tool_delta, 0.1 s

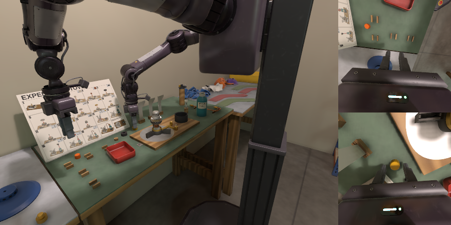R -208 401 870, 0 100 0, 33 0 -94, 46. L -335 253 497, 0 100 0, 78 0 -63, 22. Base. Camera 434, -1 36 93, 100 4 0

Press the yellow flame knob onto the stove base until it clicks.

R501501512 L500500500 B500500500
